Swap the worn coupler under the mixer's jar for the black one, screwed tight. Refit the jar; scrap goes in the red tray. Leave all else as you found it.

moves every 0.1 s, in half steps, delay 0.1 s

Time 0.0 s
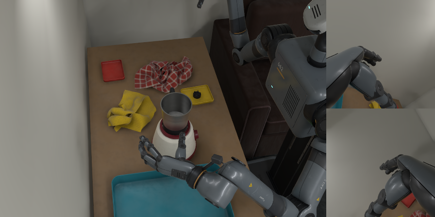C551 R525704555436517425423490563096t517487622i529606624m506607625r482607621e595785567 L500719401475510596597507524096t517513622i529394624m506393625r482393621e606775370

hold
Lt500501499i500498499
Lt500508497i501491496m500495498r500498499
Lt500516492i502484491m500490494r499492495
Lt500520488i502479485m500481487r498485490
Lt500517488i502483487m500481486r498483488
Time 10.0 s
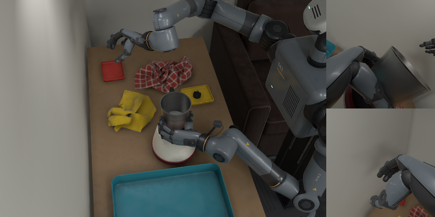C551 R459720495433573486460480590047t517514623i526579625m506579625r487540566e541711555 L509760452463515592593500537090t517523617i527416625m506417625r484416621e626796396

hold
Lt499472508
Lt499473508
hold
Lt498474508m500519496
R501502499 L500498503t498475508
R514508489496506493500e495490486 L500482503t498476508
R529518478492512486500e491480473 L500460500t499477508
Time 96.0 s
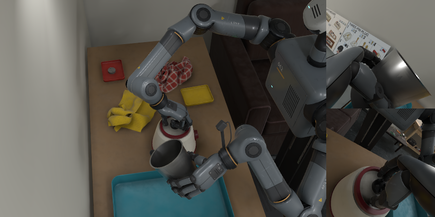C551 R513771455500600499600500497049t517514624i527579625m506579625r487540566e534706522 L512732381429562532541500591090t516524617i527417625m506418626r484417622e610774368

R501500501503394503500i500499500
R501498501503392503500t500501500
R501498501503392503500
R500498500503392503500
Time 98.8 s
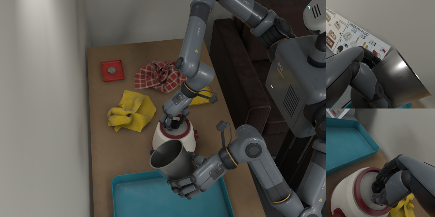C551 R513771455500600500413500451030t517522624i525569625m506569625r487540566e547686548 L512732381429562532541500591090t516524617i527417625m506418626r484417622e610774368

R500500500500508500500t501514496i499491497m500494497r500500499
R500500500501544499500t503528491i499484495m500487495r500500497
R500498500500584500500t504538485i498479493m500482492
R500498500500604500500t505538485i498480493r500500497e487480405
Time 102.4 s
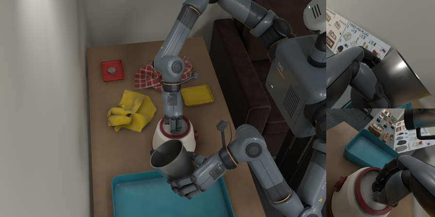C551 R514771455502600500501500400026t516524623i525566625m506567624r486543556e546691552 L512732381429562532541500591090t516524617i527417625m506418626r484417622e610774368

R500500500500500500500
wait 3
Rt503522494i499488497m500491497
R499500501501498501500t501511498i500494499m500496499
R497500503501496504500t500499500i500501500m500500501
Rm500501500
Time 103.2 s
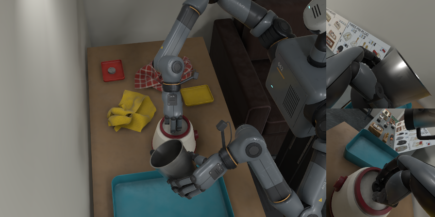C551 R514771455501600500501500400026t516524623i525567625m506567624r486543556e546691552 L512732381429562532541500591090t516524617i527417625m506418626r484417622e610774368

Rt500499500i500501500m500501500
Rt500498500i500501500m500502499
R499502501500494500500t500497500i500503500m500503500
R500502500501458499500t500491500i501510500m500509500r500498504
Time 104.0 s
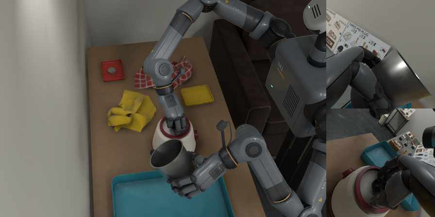C551 R513771455500600500550500414048t517514624i527580624m506578624r487542561e540699546 L512732381429562532541500591090t516524617i527417625m506418626r484417622e610774368

R504500499501392501500r500499504e476522405
R503500500501394501500
R503500500503394500500
R503500500503394500500i500499500
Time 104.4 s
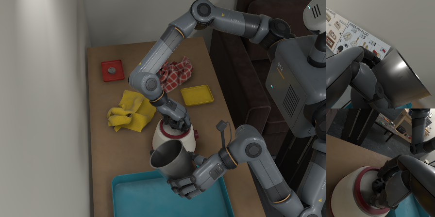C551 R513771455500600499597500475048t517514624i527580624m506579624r487540566e535705527 L512732381429562532541500591090t516524617i527417625m506418626r484417622e610774368

R501498499504394502500e509492417
R503498500503394503500
R503498500503394503500
R501498501503394503500
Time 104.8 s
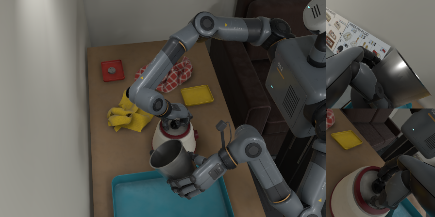C551 R513771455501600499586500551048t517514624i526579624m506579624r487540566e536704511 L512733381429562532541500591090t516524617i527417625m506418626r484417622e610774368

R501498501503392503500
R501498499503392503500e519452488
R500496500501394501500
R501496501501396501500
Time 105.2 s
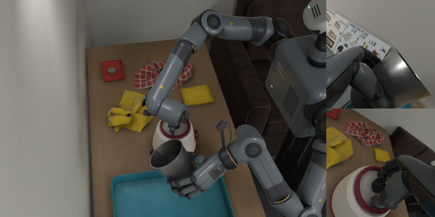C551 R513772455500600499523500597048t517514624i526579624m506579624r487540566e539697506 L512733381429562532541500591090t516524617i527417625m506418626r484417622e610774368

R501498501501394501500
R500498500501394501500
R500496500501396501500
R501496501501396501500e514464564
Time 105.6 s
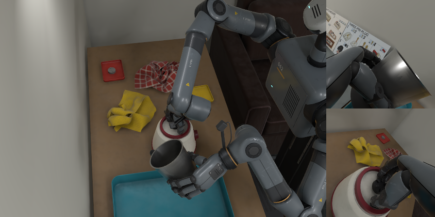C551 R513771455500600500447500585048t517514624i526579624m506579624r487540566e542687512 L512733381429562533541500591090t516524617i527417625m506418626r484417622e610774368

R501498501500396500500
R501498501500396500500
R501498501500396500500
R500500503500396500500e514506597
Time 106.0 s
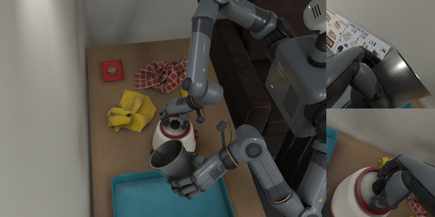C551 R513771455500600500403500522048t517514624i526579624m506579624r487540566e544682528 L512732381429562533541500591090t516524617i527417625m506418626r484417622e610774368

R500500503500404500500
R500498503499440501500
R500498503499478501500
R500500500
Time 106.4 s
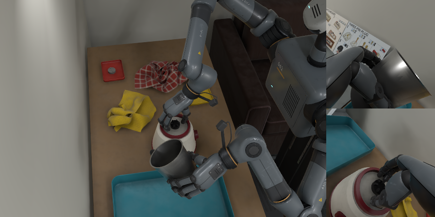C551 R513771455499600500409500459048t517514624i526579624m506579624r487540566e547684545 L512732381429562532541500591090t516524617i527417625m506418626r484417622e610774368

hold
hold
hold
Rt500506500i499495500m500495500
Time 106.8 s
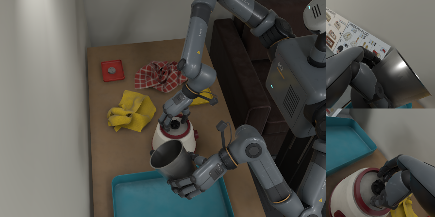C551 R513771455499600500410499457048t517514624i526579624m506579624r487540566e547684546 L512733381429562532541500591090t516524617i527417625m506418626r484417622e610774368

Rt500511500i499489500m500489500
Rt500512500i499488500m500488500
Rt500503500i500499500m500499500
Rt501514497i500496499m500496498r500500499
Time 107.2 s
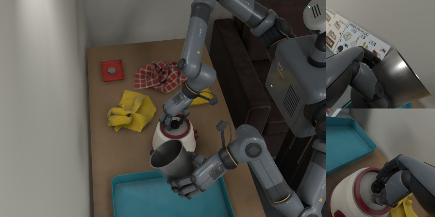C551 R513771455499600500410500457031t517522624i526570625m506569624r487540566e547685546 L512732381429562532541500591090t516524617i527417625m506418626r484417622e610774368

R501500501499508499500t503529490i499489496m500490495r500500497
R500500500500542497500t505538484i499482494m500484493
R499498499500580500500r500500497
R497498497500600500500t505537484i498479494m500483494r500500497e490482405
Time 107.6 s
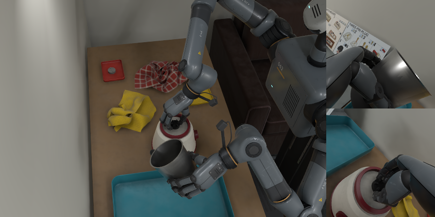C551 R514771455501600500405501469025t516526623i526569624m506568623r487540564e546684543 L512732381429562532541500591090t516524617i527417625m506418626r484417622e610774368

R497498497500604500500
R499498499500604500500i498480494r500500497
R500498500500604500500t507535485i499482494m500484494
R500498500500604500500t507532488i499484496m500486495r500501497
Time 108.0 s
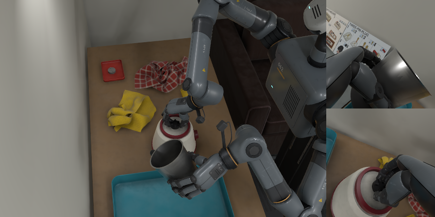C551 R513771455500600500409500542025t514526623i525568624m506567623r487541561e544683524 L512732381429562532541500591090t516524617i527417625m506418626r484417622e610774368

R500498500500604500500t507529490i499485496m500488496
R501500501499604499500t506527491i499486496r500501498e490536443
R501500501499604499500t506525492i499487496m500489496r500501498
R501500501499604499500t505524493i499487497m500490497
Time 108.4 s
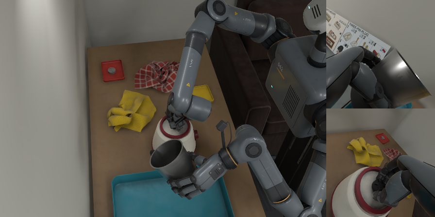C551 R513771455500600500465500594025t516526623i526569624m506567624r487542558e541689510 L512732381429562532541500591090t516524617i527417625m506418626r484417622e610774368

R501500501499602499500t504523493i499488497m500491497r500501499
R501500501497602500500t504524492i499487497m500490497
R501502501499602501500t504525492
R501502501497602500500t504526491i499486496m500489496e485530519
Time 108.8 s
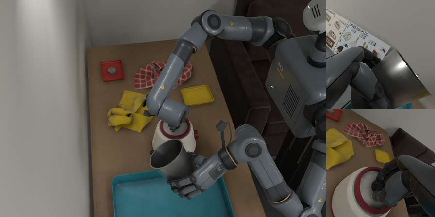C551 R513771455500600500540500591026t517526623i526569624m506567624r486543556e538699506 L512733381429562532541500591090t516524617i527417625m506418626r484417622e610774368

R501502501497602500500t503528490i499485496
R501502501497602500500
R501502501497602500500
R501502501497602500500t504528490
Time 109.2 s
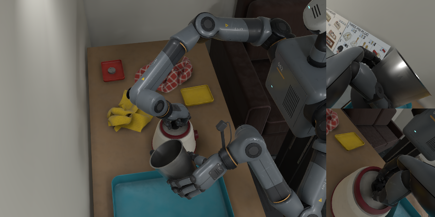C551 R513771455500600501593500538025t517526623i526569624m506567624r486543556e535705512 L512733381429562532541500591090t516524617i527417625m506418626r484417622e610774368

R501502501499604501500
R501502501499604501500e509482594
R501502501497596503500
R501502501499560501500
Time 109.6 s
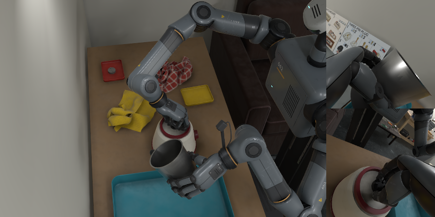C551 R513771455501600501593500463025t517526623i526569624m506567624r486543556e535704530 L512732381429562533541500591090t516524617i527417625m506418626r484417622e610774368

R501502501499522501500
R501502499
Rt507527491i499487496
R501502499499500501500
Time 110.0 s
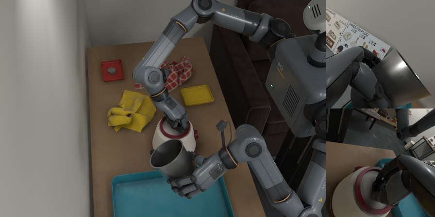C551 R513771455501600500579500439025t515526623i525568624m506567624r486543556e537703537 L512732381429562532541500591090t516524617i527417625m506418626r484417622e610774368

R500502500499510501500
R500502500500520503500
R500502500501524501500
R500500500500524500500
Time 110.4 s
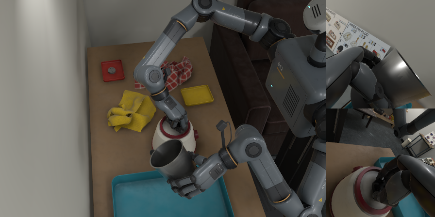C551 R513771455501600500575499434025t515526623i525568624m506567624r486543556e537702539 L512732381429562532541500591090t516524617i527417625m506418626r484417622e610774368

R500502500499524501500
R500502500500524503500
R500500500501526501500
R499500499500526500500t509527491
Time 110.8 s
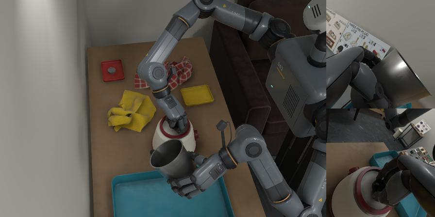C551 R514771455500600500562500422025t514526623i525568624m506567624r486543556e539701543 L512732381429562532541500591090t516524617i527417625m506418626r484417622e610774368

R499500499499526501500
R499500499499526501500
R499500499500520500500
R500500500500512500500
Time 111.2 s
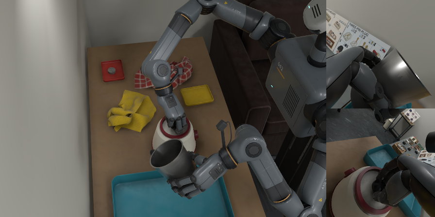C551 R513771455500600500547500412025t514526623i525568624m506567624r486543556e541700547 L512732381429562532541500591090t516524617i527417625m506418626r484417622e610774368

R500500500500510500500t511527491
R500500500500498500500
hold
hold
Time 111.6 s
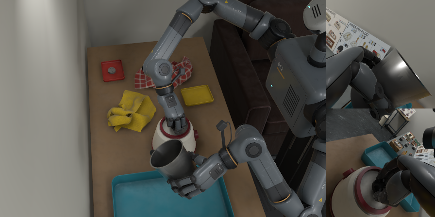C551 R513771455501600500544500410025t513526623i525568624m506567624r486543556e541699548 L512732381429562532541500591090t516524617i527417625m506418626r484417622e610774368

hold
hold
R500500500500514500500
R500500500500528500500t512527491
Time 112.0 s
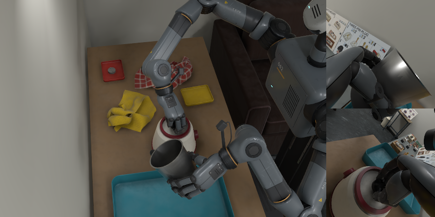C551 R513771455501600500544500410025t514526623i525568624m506567624r486543556e541699547 L512732381429562532541500591090t516524617i527417625m506418626r484417622e610774368

R500500500499532501500
R500500500499530501500
R503500500500522500500
Rt515527491
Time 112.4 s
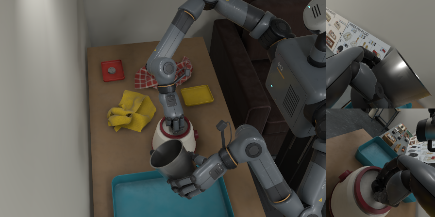C551 R513771455500600500526500403025t512526623i525568624m506567624r486543556e543697550 L512732381429562532541500591090t516524617i527417625m506418626r484417622e610774368

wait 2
Rt512521494i499490498m500491497
Rt505507499i500497499m500497499
Rt500499500i500501500m500501500
R501498501500502500500m500501500
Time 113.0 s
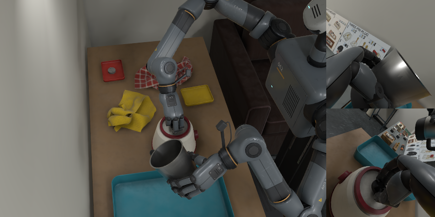C551 R513771455501600500525500403027t511525623i525568624m506568624r486543556e543697551 L512732381429562532541500591090t516524617i527417625m506418626r484417622e610774368

R501490501500498500500t501499500i500502500m500502500
R501480501500490500500t501498500i500502500m500502500
R500466500500478500500t502493500i501506500m500506500r500499502
R500462500500464500500t504490500i501511500m500510500r500499505
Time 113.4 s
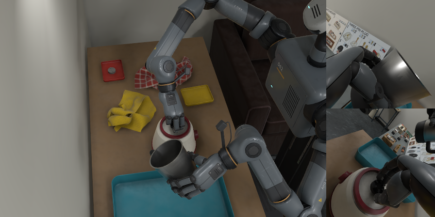C551 R513769455501600500530500405032t511522623i526571624m506571624r486543556e543697551 L512732381429562532541500591090t516524617i527417625m506418626r484417622e610774368

R500474500500436500500t504492500i501509500m500508500r500497506
R501490499500408500500t504496500i500503500m500504500r500498506
R501496499501396499500r500499505
R501496499503394500500r500500504e476516402
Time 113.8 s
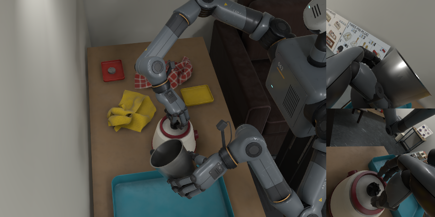C551 R513764455501600499575499434049t516514623i527580624m506579624r487540563e539700543 L512732381429562532541500591090t516524617i527417625m506418626r484417622e610774368

R503496497501394501500
R504494499501392501500
R503494500503392500500
R501496499503392500500
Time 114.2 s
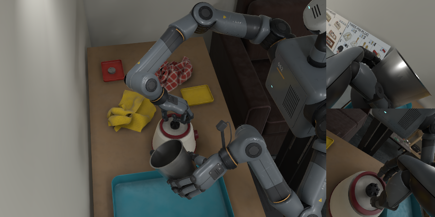C551 R513763455501600499600499507049t516514623i526579624m506579624r487540566e535703523 L512732381429562532541500591090t516524617i527417625m506418626r484417622e610774368

R501496499501394501500e515480434
R501494499501394501500t500501500e524456444
R503492500503392503500e532436453
R503494500503392503500e532438473
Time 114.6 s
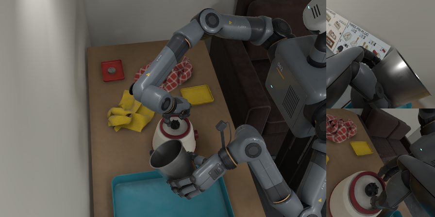C551 R513762455501600499565500576049t516514623i526579624m506579624r487540566e538699508 L512732381429562532541500591090t516524617i527417625m506418626r484417622e610774368

R501494501501392501500
R500494503501394501500
R499494501501394501500e522448526
R497490503500402503500 L501498507501502501500
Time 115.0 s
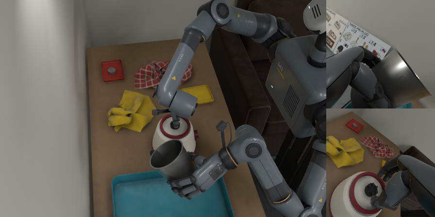C551 R513761455501600500491500600048t517514623i526579624m506579624r487540566e543687506 L512733381429562532541500591090t516524617i527417625m506418626r484417622e610774368

R484476515500440508500 L501500527504510502500
R467460529498480516500 L499504554507520502500
R448448541497500520500 L497508575510526502500
R436440549495504524500 L495510588514530503500
